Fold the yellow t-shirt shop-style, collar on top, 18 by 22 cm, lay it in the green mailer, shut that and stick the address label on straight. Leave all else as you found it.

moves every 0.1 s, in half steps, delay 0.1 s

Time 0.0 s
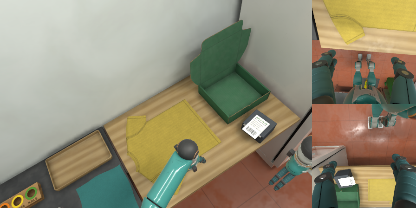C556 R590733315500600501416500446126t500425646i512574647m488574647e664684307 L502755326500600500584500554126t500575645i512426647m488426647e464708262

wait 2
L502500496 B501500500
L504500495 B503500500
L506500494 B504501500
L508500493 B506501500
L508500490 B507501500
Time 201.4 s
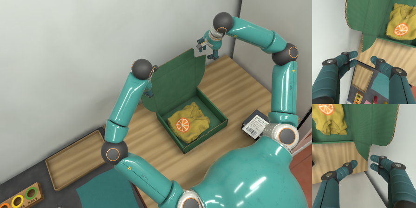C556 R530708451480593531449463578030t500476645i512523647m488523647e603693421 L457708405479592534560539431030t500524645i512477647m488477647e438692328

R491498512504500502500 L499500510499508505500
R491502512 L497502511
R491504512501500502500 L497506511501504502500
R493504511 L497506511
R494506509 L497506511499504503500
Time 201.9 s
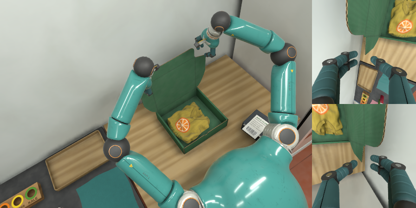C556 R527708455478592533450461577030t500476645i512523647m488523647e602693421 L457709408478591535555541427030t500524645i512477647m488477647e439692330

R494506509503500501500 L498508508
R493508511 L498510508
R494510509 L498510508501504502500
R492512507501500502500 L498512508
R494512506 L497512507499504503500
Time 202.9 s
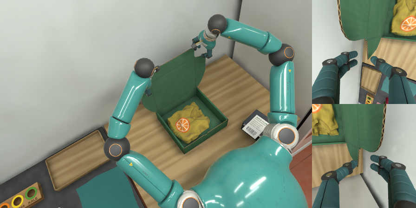C556 R525713458477591535450459576030t500476645i512523647m488523647e601696422 L456713412477591535550542424030t500524645i512477647m488477647e438695331

hold
hold
R502504499501500502500t500504500i500495500m500495500 L501504502t500496500i500505500m500505500
R502510499 L501510502
R503518501t500502500i500499500m500499500 L501518502t500496500
R503524501t500505499i500496499m500496499 L500524500t500494499i500505499m500505499
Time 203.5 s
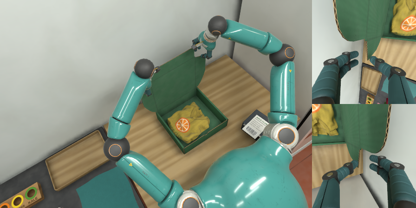C556 R525715458477591535451458576023t500479645i512519647m488519647e603697423 L456715412477591535550542424023t500521645i512481647m488481647e438696331

R503530501t500502500i500499500m500499500 L503530501t500499500i500501500m500501500
R503536501t500505499i500495499m500495499 L503534501i500499500
R503536501t500499500i500500501m500501500 L501534502
R502528499i500501500m500501500 L501530502m500499500
R502520499t500498501 L503520501
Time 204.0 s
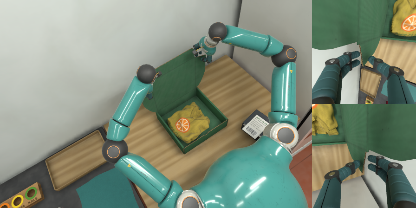C556 R525724459477591535451458576018t500482645i512517647m488517646e606700424 L456723412477591535550542424020t500519645i512482646m488483647e435700331

R500512500503500501500i500501500 L500512500
R500506500
L500502500
hold
hold
R500500500498502501500t500505500i500495500m500496500 Lt500496500i500505500m500505500
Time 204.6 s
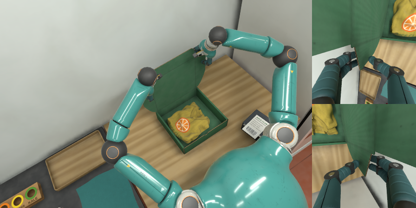C556 R525726459477590536451457576020t500481646i512518647m488518646e607701424 L456726412477591535550542424020t500519645i512482646m488482647e434700331

R500500500498506501500 L500500500502496499500
R500500500498510504500t500505500i500495500m500496500 L500500500503490498500t500496500i500505500m500505500
R500500500497512507500t500502499i500498499m500499499 L502500499504486495500t500500501i500501500m500501500
R502500499495516508500t500509497i500494498m500494498e505496497 L502500499506484494500t500493498i500505498m500506498
R502500499495518508500t500515493i500489495m500489496 L502500499508482493500t500485493i500511495m500512495e499494494
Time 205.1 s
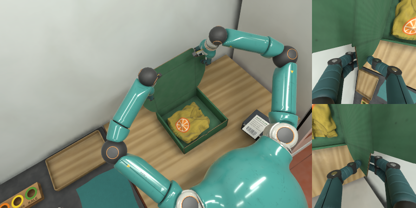C556 R526726459476590536460457581008t500487645i512512646m488513645e607701424 L456726412476590536558543430010t500514645i512487646m488487647e434700331

R502500499495520508500t500517492i500487495m500487495 L501500497508480493500t500481491i500515494m500516493
R502500499495520508500t500510495i500493497m500491497 L501498497506480494500t500490495i500508497m500510496
R502500499495522510500t500504499i500498500m500495499 L501500497506478491500t500495499i500503500m500507498
R502498499496524512500t500503499i500499500 L502500496508476490500t500496499i500501500
R502500496495526515500 L504500495511474491500t500496499
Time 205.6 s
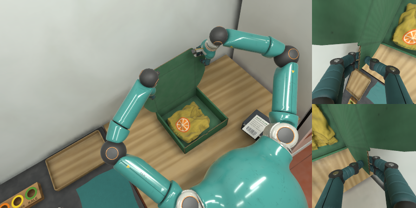C556 R526726458476590537481458589001t500491644i512507645m488512646e608701424 L457726411476590537573542446001t500509643i512493645m488489646e434700329

R503500493494526513500t500503499i500500501m500495498 L504500495511474491500t500498499i500499500m500505498
R503500493496526512500t500502500i500502501m500496499 L504500495510474489500t500500499i500497501m500504499
R502500492496526512500t500501500i500501501m500496499 L504500495510474489500t500501500m500503499
R502502492495526515500t500499501i500502501m500496499 L507502496511474491500t500501501
R502502492495526515500m500496498 L509502495511474491500t500498500i500501500m500506498
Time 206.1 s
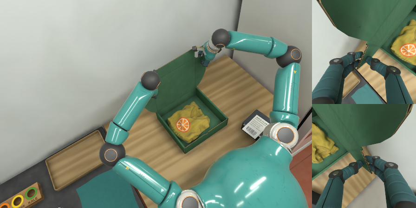C556 R527726456474588539509461592004t500490645i512509646m488514647e611701423 L458726410474588540587539470006t500512644i512491645m488487647e433700328

R501502490495526515500t500499500i500502500m500496498 L509502495511474491500t500497499m500508497
R499502491495526515500t500499500i500502500m500496499 L510502497513474490500m500508497
R499502491495526515500 L510502497513474490500t500498499m500507497
R500502488495526515500t500501500m500493498 L512502497512474488500t500499500i500499500
R500502488495526515500t500503499i500498499m500490496e509496495 L512500497512474488500
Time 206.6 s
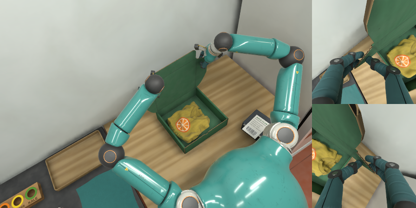C556 R527726454472586543535468588009t500488645i512511646m488518648e613701423 L460726408472586543594533496007t500512644i512492645m488483648e433700327

R498502489493526516500e509494495 L511500498513474487500t500498499i500500499m500513495e502494496
R497502488493526516500m500490497 L512500500514474489500t500496498i500502499m500515494
R497502488494526518500t500504499i500498500m500488497 L514500501514474489500t500495498i500503499m500516494
R495502489494526518500i500497499m500486495 L514502501513474487500t500492497i500504499m500518494
R495502489493526516500t500503499 L514500501513474487500t500491496i500504498m500519493
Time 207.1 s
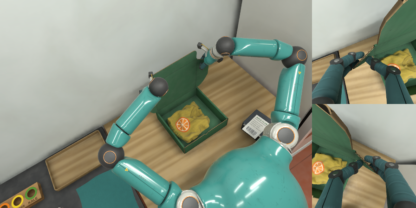C556 R527726451470584546560479577007t500490645i512508645m488520648e615701422 L462726407470584546595522523006t500511644i512494644m488483648e433699326

R493502488493526516500t500501500i500499500m500487496 L514500501513474487500t500493497i500503499
R493500488493524516500t500499500i500502501m500489497 L514500503512476486500m500515495
R493500488492522514500m500490497 L514498503511476487500t500496498i500501500m500513495
R493500488492522514500i500503501m500491497 L514498503511478487500t500497499i500499500
R493500488492520514500 L511498503510480489500t500498500i500499501m500511496
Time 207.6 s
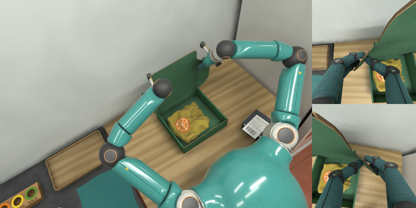C556 R526726449469582548577493563008t500489645i512509645m488520648e615701422 L465726407469583547589508545003t500510644i512495644m488485647e433699328

R492500491493518511500i500501500m500489497 L511498503508482490500t500499500
R493502492495514508500t500502499i500498499m500485495 L509500504506488491500t500499500i500498501
R494502494496508505500t500503499i500497499m500483495 L507500503504494495500t500501500i500498501m500509497
Rt500504499i500497499m500482494 Lt500502501i500497501m500508498
Ri500497499 L504500502502498499500t500503501i500497501m500507498
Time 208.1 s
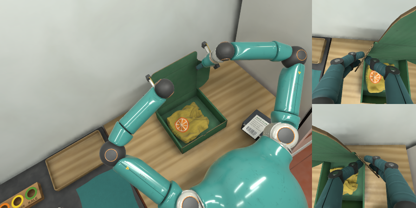C556 R525726448469582548584500554006t500490644i512507645m488518648e615701422 L466726407468582548584501554005t500511644i512492645m488485647e434699328

Rt500502499i500499499m500487495 Lt500501500m500506498
Rt500501500i500501500m500488496 Li500498501m500505499
Rt500499500i500503501m500490497 Lt500501501i500497501m500504499
R496500498499502503500m500491497 L505500501t500501501m500505499
L505500501501500497500m500506498
R496500498t500501500m500489496 Lm500508497
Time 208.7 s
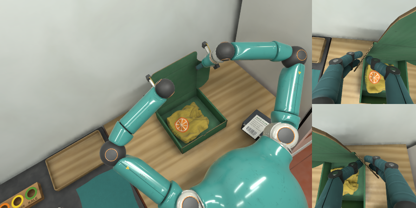C556 R525726448468582548585501553007t500489645i512509645m488519648e615701422 L467726408468582548583500555010t500513645i512488646m488483648e434699328

R496500498500500500500t500503500i500498500m500485495 L504502502500500500500m500509497
Rt500503499m500484494 Lm500510497
Rt500502499m500487495 Lm500511496
R500500500t500501500i500500499m500488496 L500500500500500500500m500512496
Ri500501500 Lm500512496
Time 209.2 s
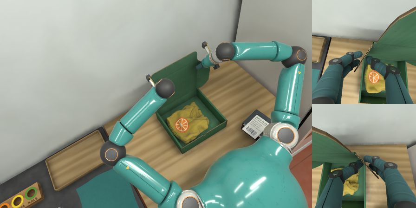C556 R525726448468582548585501553005t500490645i512507645m488518647e615701422 L466726408468582548583500556010t500513645i512488647m488485647e434699328

Lm500512496
hold
Lm500511496
Rt500501499m500489496
Rt500500499i500502501m500491498
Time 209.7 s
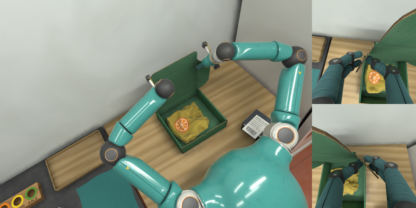C556 R525726448468582548585502553006t500489645i512508645m488518647e615701422 L466726407468582548583500556008t500513646i512488647m488488647e434699328

hold
Ri500501500m500495498 Lt500503500i500497500m500508496
R498500497498502501500t500500501i500499499m500499499 L505500501502500499500m500507496
R496500493499506503500t500499500i500500499m500501499 L508500502502496496500i500498500
R494500487498508504500t500498501i500501500m500500499 L513500502503492493500m500506497
R494502483494510506500t500498500 L515500502505490492500m500505497
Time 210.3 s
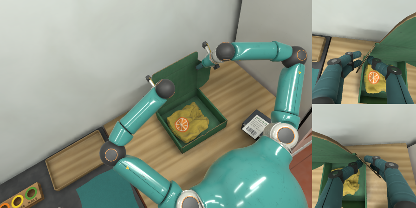C556 R525726447469582549586503550010t500489645i512508645m488524648e614700422 L467726407468582548581498558012t500516646i512486647m488488646e434699329

R493502481494512509500m500495499 L518498503506488491500m500506497
R490502483494514509500m500493499 L519498505505486490500
R487500487494516509500m500490499 L518500506507486489500m500508497
R486502488493518511500m500488498 L514500508510484489500m500509497
R484502489492520514500i500501500m500491497 L512500509509480488500
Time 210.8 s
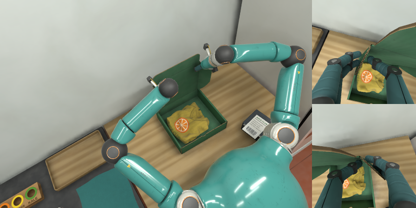C556 R524726443469582548592512538015t500488645i512511646m488528649e612700422 L471726408469582549572487568014t500516646i512486647m488484646e436699331

R485502490492522514500t500503499i500498500m500490497 L512500509509478488500m500510497
R484502493492522514500t500506498i500496499m500488496 L511500510511478487500
R485500495492522514500t500507497i500494498m500487496 L511500510511478487500
R485500495492522517500t500505498i500496498m500488497 L511500510511478487500
R485500495492522517500t500492503i500506502m500488500 L511500510512478488500m500508498
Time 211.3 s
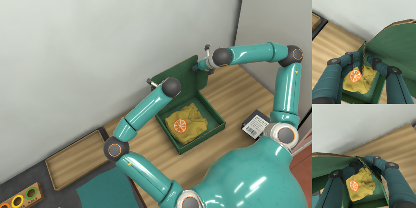C556 R521726442469581549595526517005t500494642i512508645m488525647e610699423 L473726410468581549555473579013t500516646i512485647m488487646e437699333

R485500495492522517500t500489503i500508502m500487499 L509500511512478488500
R486502497492522514500t500491503m500486499 L507500512511480487500m500506499
R485502498494518513500t500497501i500502501m500487498 L505500511509482488500m500505499
R487502498495514510500m500488497 L503500510508484490500m500503499
R492500498495510508500i500499500 L502500508506490494500m500499500
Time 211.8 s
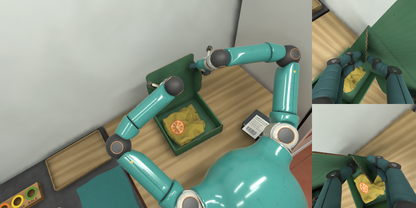C556 R518726441467580550592539497014t500483646i512515647m488514647e608699423 L475726412467580550535461585011t500516646i512484647m488491645e439699335

R496500500498508504500 L502500503502494496500m500495501
R498500501499504503500t500503499 Lm500494501
Rt500504499m500494498
hold
Rt500505498m500495497
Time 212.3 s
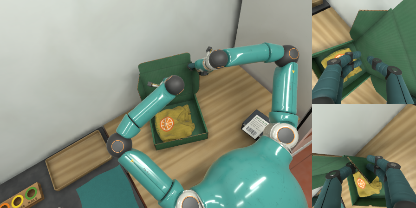C556 R517726441467580550591542493014t500482646i512514647m488513647e607699423 L475726413467580551531458586013t500516646i512485647m488486646e439699336

hold
Rt500505498m500496497 Lt500501500i500499500m500499501
R500500500500500500500t500503499i500502500m500498498 L500498500500502500500t500507500i500493500m500492501
R500500500501498497500t500502498m500498498 L500496500499504503500
R500500500501496495500e498492497 L497490499496508505500m500494500
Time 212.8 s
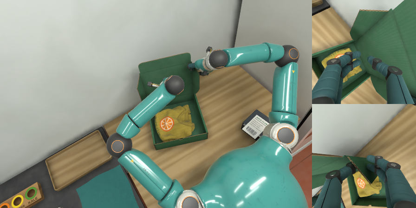C556 R517726441467580550591541493014t500483646i512515647m488515646e607699423 L475726413468580551532458585021t500520646i512482647m488482647e439699336

R499500498501496495500m500498499 L495486499495512508500
R501498497502494492500 L492480498495516510500
R501498497503490489500t500501500 L490478499491520512500
R501500497504490488500 L488478500489522513500
R500500496504490488500m500498500 L488480500491522512500
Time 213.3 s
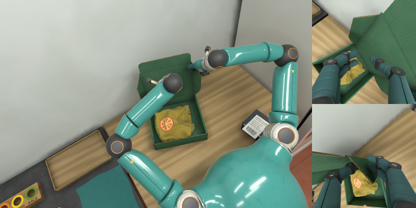C556 R517726441470581550594534500015t500484644i512516647m488515646e605698423 L473721413468580551547467582028t500523646i512478647m488478647e439697334

R498500497504490488500 L488480500491520512500
R499500498504490488500t500500501m500498500 L487482501491520512500
R501500497504490488500 L485484502489522513500
R500500496503490489500m500498499 L485486502489522513500
R498500497503490489500t500499500 L485488502491524512500
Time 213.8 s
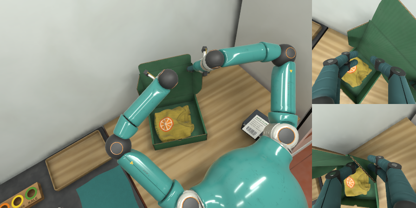C556 R517726440475583551597523511015t500483645i512516647m488516647e603697423 L470716413468581550566481573028t500523646i512478647m488478647e439695333

R499498498504490488500m500499499 L482490501493528511500
R501498497504490488500t500499500 L479490504495530510500
R500500496504490488500 L474490504495530510500
R500500496504490488500m500499500 L475492506495530510500
R501500497504490488500 L474492507495532510500
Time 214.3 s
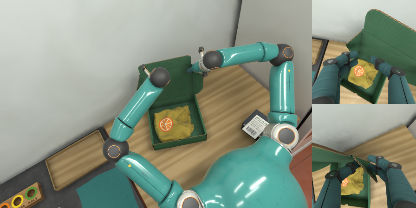C556 R517726439479583551597511521016t500483645i512516647m488516646e600696423 L464713414473581552584493554028t500523646i512478647m488478647e436697330

R501500497504490488500 L472492508495532510500
R499500498504490488500 L472494508494530513500
R499500498503490489500 L475496508494532513500
R501500497503490489500 L478498511495532510500
R501500497504492491500m500500501 L480500510495526508500e494504494
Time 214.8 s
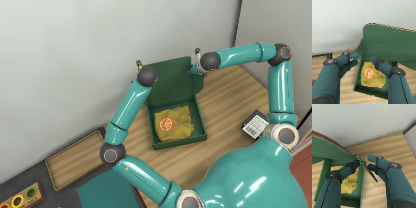C556 R517726439484584552595500530016t500483645i512516647m488516646e598695422 L457712417481582555596505526028t500523646i512478647m488478647e433699328

R501500497504494491500m500501500 L482500509495520508500e498498492
R501500497503494493500 L485498509498516508500e499500498
R499500498501494495500 L483500510500514507500
R499500498501496495500 L484502512499516505500
R499500498501496495500 L483504510497516507500
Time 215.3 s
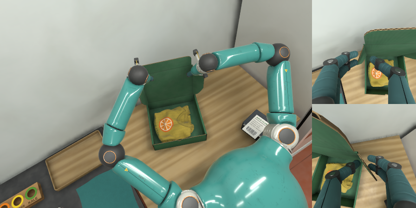C556 R518726438486583554593492536017t500483645i512516647m488517646e596694422 L453712419485582555599512509028t500523646i512478647m488478647e433700327

R499500498501494495500 L486504508497514507500
R501500497503494493500 L487504510497514507500
R502500499503496493500 L488506512497514507500
R500500500501496495500 L490506511498514504500
R500500500 L494504509499510503500
